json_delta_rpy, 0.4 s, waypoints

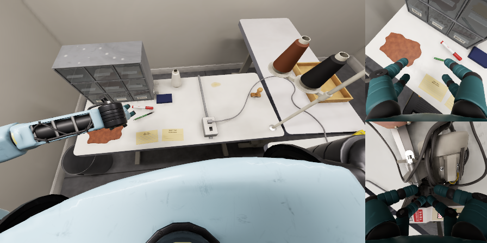R -80 -717 125, 6 0 -100, -75 66 -5, 24, tips 19 -20 109, 19 20 109, -19 9 131, -19 -6 131. L 438 210 188, 48 26 -84, 48 -88 0, 68, tips 18 42 131, 19 -42 131, -19 -42 131, -19 42 131. Base. Head -12 65. Camera 110 -14 715, 42 -9 -90, -21 -98 0

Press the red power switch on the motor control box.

{"right": {"position": {"x": -10.6, "y": -12.1, "z": 6.5}, "rotation": {"roll": 0.2, "pitch": 0.1, "yaw": 0.1}, "thumb": {"thumb_x": 0.0, "thumb_y": 0.0, "thumb_z": 0.1}, "index": {"index_x": 0.0, "index_y": 0.0, "index_z": 0.1}, "middle": {"middle_x": 0.0, "middle_y": -0.4, "middle_z": -0.1}}, "left": {"position": {"x": 0.4, "y": 0.1, "z": -0.2}, "rotation": {"roll": -0.1, "pitch": 0.0, "yaw": 0.0}, "index": {"index_x": 0.0, "index_y": 0.3, "index_z": 0.0}, "middle": {"middle_x": 0.0, "middle_y": 0.3, "middle_z": 0.0}, "ring": {"ring_x": 0.0, "ring_y": 0.9, "ring_z": 0.1}}, "base": {"forward": 0.0, "left": 0.1, "turn_left": 0.0}}
